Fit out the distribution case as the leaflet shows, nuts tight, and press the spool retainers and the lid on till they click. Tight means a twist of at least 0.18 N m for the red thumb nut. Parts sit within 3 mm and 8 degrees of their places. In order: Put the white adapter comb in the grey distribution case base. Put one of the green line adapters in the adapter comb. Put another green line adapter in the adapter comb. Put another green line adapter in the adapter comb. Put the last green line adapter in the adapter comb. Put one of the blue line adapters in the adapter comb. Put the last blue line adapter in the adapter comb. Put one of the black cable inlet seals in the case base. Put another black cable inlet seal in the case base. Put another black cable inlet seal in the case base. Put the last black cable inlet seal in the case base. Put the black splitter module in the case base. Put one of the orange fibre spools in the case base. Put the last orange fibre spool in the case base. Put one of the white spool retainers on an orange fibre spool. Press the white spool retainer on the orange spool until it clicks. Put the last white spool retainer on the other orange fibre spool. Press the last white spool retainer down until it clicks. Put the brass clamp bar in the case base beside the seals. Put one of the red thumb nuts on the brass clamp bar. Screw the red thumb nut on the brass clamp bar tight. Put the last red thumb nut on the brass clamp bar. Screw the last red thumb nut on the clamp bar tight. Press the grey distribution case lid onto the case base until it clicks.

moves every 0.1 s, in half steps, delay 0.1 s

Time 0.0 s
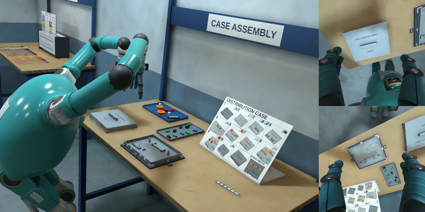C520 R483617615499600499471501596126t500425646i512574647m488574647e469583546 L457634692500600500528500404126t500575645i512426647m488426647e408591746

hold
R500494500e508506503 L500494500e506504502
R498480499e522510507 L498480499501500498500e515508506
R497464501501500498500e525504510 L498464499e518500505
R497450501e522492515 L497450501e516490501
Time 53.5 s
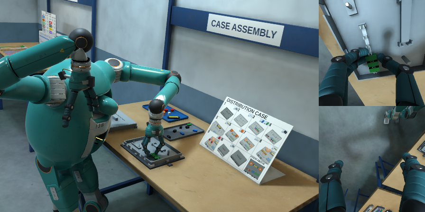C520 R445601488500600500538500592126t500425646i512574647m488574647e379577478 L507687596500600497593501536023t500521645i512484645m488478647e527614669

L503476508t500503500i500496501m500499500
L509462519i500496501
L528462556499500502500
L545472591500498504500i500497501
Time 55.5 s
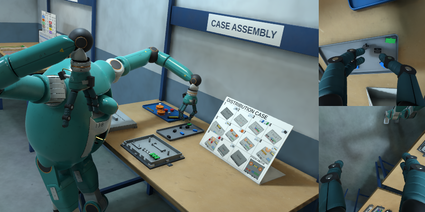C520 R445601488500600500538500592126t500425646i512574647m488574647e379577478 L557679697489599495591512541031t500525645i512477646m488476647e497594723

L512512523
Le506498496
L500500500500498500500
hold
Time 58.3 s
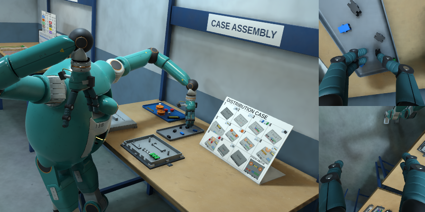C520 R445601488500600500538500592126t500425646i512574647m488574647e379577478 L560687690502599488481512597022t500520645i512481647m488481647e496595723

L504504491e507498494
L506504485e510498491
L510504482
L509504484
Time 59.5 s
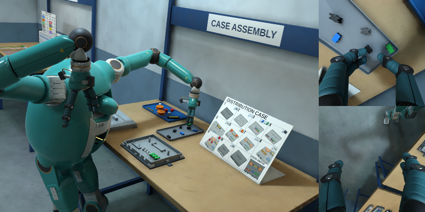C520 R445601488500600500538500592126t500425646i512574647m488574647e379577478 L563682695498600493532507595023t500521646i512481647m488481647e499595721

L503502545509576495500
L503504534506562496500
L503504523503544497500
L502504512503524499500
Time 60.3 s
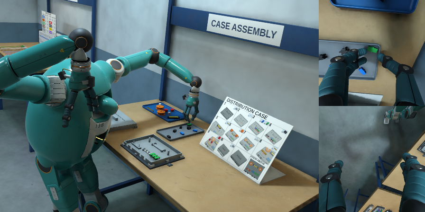C520 R445601488500600500538500592126t500425646i512574647m488574647e379577478 L564683704499600500578500562023t500521646i512481647m488481647e497595722

L493508495492498508500
L490516493488496512500
L488522493488496512500
L493522495492498508500
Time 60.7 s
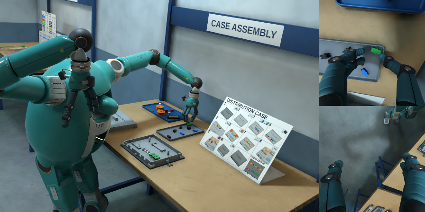C520 R445601488500600500538500592126t500425646i512574647m488574647e379577478 L562686703492599493576510564031t500525646i512477647m488477647e499598722

L497516497
L497508492
L493506486
L491506481
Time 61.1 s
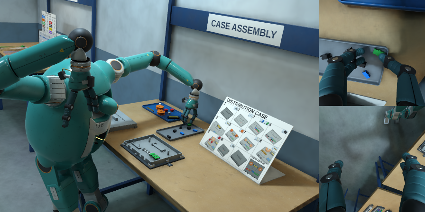C520 R445601488500600500538500592126t500425646i512574647m488574647e379577478 L561688701491599492576512564031t500524646i512477647m488476647e499599721

L489506476t500501500
L489506476
L491504481
L494492489499508502500
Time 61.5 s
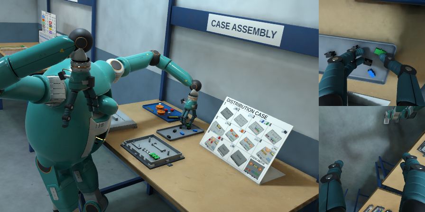C520 R445601488500600500538500592126t500425646i512574647m488574647e379577478 L559688697492599492576511564032t500525645i512477647m488476647e499598722

L498478495499520502500
L503476499500546500500
L503484499501570498500t500499500
L503492499501582498500e505492493
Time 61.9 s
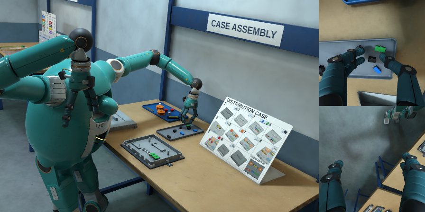C520 R445600488500600500538500592126t500425646i512574647m488574647e379577478 L559684696490599495592511536032t500525646i512477647m488476647e499597721

L502496501501584498500e502494496
L502498501501584498500
L501498503501584498500
L502498501499584497500
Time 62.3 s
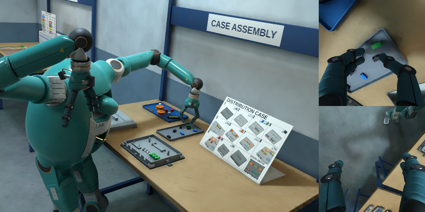C520 R445601488500600500538500592126t500425646i512574647m488574647e379577478 L559683697491600502596509475031t500524645i512477647m488476647e500597721

L502498501499584497500
L502498501499584497500
L501498503498584499500
L501498503498584499500
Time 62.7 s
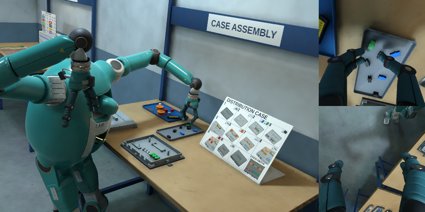C520 R445601488500600500538500592126t500425646i512574647m488574647e379577478 L560683697495600505563507423031t500524645i512477647m488476647e499596722

L502500501496584498500
L500500500496584498500
L501500503498584499500
L501500503497584501500e497492501
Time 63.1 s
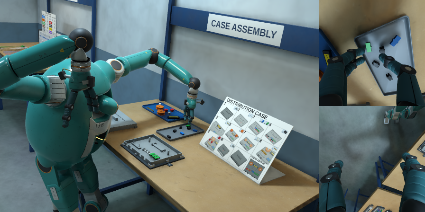C520 R445601488500600500538500592126t500425646i512574647m488574647e379577478 L560682697500600505505505400031t500524645i512477647m488476647e497595723

L501500503497584501500
L502498501497584501500
L501500503499584502500
L501502503498584504500
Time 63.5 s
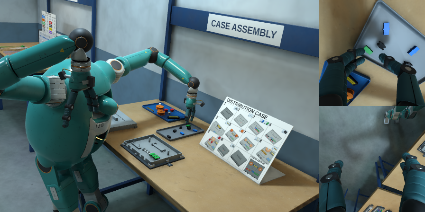C520 R445601488500600500538500592126t500425646i512574647m488574647e379577478 L560682697501600503452503412031t500524645i512477647m488476647e496594723

L504502502497584503500
L504502502497584503500
L502502501499582502500
L502502501499568502500
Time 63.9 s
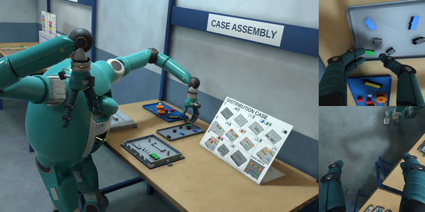C520 R445601488500600500538500592126t500425646i512574647m488574647e379577478 L561683698500600500407501464031t500524645i512477647m488476647e496595723

L502504501499550502500
L499504502500526500500
L500502500500508500500
L500500500
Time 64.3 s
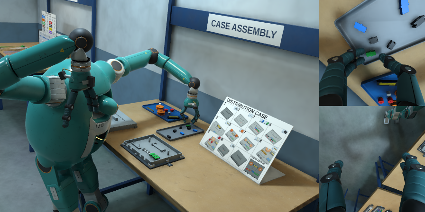C520 R445601488500600500538500592126t500425646i512574647m488574647e379577478 L561683698500600500401500487031t500524645i512477647m488476647e496596723

hold
hold
L501506503
L500514504
L500524504
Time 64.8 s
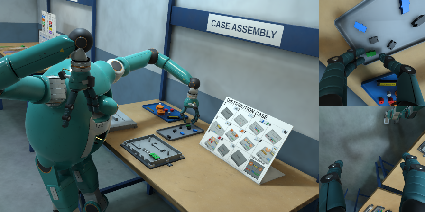C520 R445601488500600500538500592126t500425646i512574647m488574647e379577478 L561684698500600500401500487031t500524645i512477647m488476647e497596723

L501532503
L501528503
L499518502
L500508500
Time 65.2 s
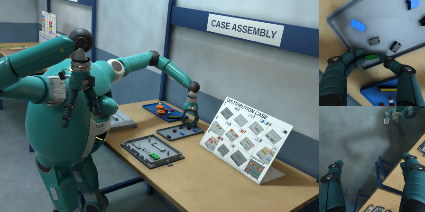C520 R445601488500600500538500592126t500425646i512574647m488574647e379577478 L561690699500600500401500487031t500524645i512477647m488476647e498599723

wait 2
Lt500496500i500504500m500504500
Lt500495500i500505500m500505500
Lt500495500i500505500m500505500
Lt500499500i500501500m500501500
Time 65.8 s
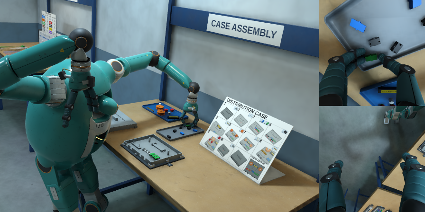C520 R445601488500600500538500592126t500425646i512574647m488574647e379577478 L561691699500600500401500487024t500521646i512480647m488479647e498599723

Lt500496499i500503499m500504499
Lt500494498i500503499m500505498
L500498500
L496480494500496500500t500494498i500503499m500506498
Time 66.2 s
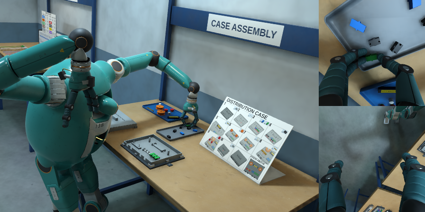C520 R445601488500600500538500592126t500425646i512574647m488574647e379577478 L561691699500600500401500487021t500519645i512483646m488480647e498599723

L490460483500484500500
L475456457500458500500
L460466431500432500500t500496499
L453476417500418500500e499480497
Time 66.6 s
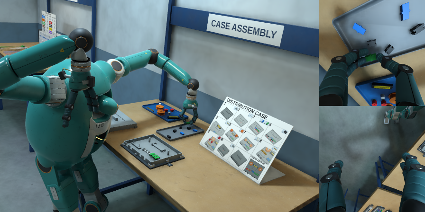C520 R445600488500600500538500592126t500425646i512574647m488574647e379577478 L557683692500600500406500465019t500518645i512485645m488480647e496595724

L450484413500414500500
L451488411500412500500
L449492411499412502500
L449492411497412501500
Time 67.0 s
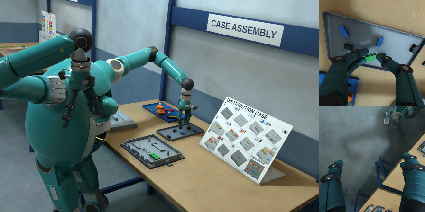C520 R445601488500600500538500592126t500425646i512574647m488574647e379577478 L548680676500600501439501421019t500518645i512485645m488480647e496593723

L448492412498410499500
L450496413500412500500
L451498411499412502500
L451498411497412501500e540516463
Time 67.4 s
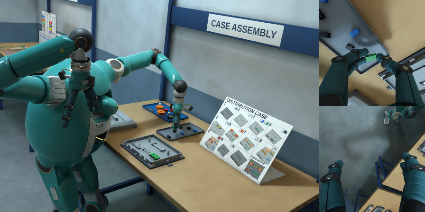C520 R445601488500600500538500592126t500425646i512574647m488574647e379577478 L536678655500600500507500400019t500518645i512485645m488480647e504597717

L450498413497412501500
L450500413500412500500
L448502412500410500500
L450502413499412502500
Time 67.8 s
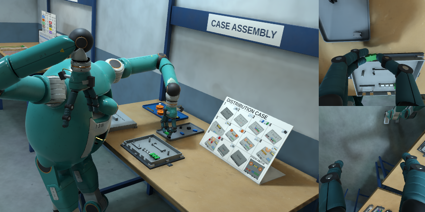C520 R445600488500600500538500592126t500425646i512574647m488574647e380577478 L524678635500600500566500425019t500518645i512485645m488480647e514602706

L451502411497412501500
L451506411498412499500e543530416
L450508413500412500500e540528408
L451510416499416502500
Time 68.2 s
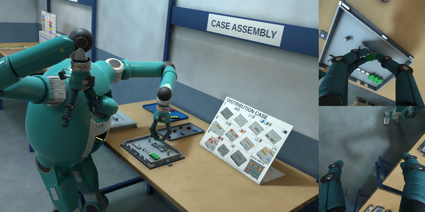C520 R445600488500600500538500592126t500425646i512574647m488574647e379577478 L515679619500600499596500473019t500518645i512485645m488480647e521608693

L453514421499420502500
L467514440500438500500
L478516460498460499500
L488512482498480499500
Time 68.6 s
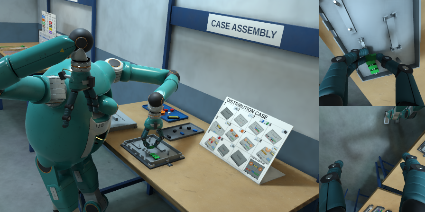C520 R445601488500600500538500592126t500425646i512574647m488574647e379577478 L505682601500600499595500531019t500518645i512485645m488480647e527617673

hold
L500500500500498500500
hold
hold
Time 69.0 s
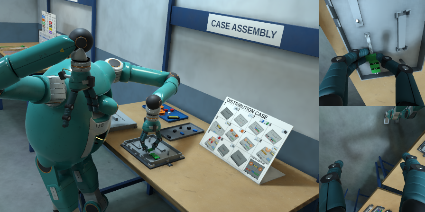C520 R445601488500600500538500592126t500425646i512574647m488574647e379577478 L504683600501600499593500537019t500518645i512485645m488480647e527617672

hold
hold
L502502501500504500500
L504506502498508499500
L502512501
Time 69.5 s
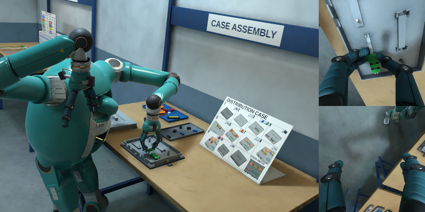C520 R445601488500600500538500592126t500425646i512574647m488574647e379577478 L504683600501600499593500536019t500518645i512485645m488480647e527617672

L499516502
L500516500
L500514500
L500508500
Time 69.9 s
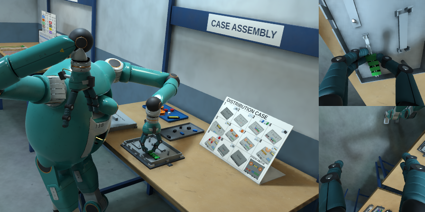C520 R445601488500600500538500592126t500425646i512574647m488574647e379577478 L504686600501600498594500534019t500518645i512485645m488480647e526619673

hold
hold
Lt500498499m500504499
Lt500499500m500501500
L500498500t500502500i500498500m500498500
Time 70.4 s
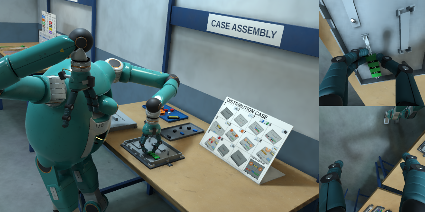C520 R445601488500600500538500592126t500425646i512574647m488574647e379577478 L504687600501600498594500534019t500519645i512485645m488480647e526620673

Lt500503500i500497500m500497500
L500496500t500504500i500495500m500496500
L502492501
L505476504500504500500t500503500i500496501m500499500
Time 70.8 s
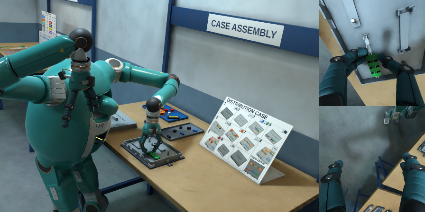C520 R445601488500600500538500592126t500425646i512574647m488574647e379577478 L504686600501600498594500534027t500523645i512481645m488476647e526619673

L511464516500510500500i500496501
L531464548501530498500
L550474580502552501500
L564484599502566501500e466450609
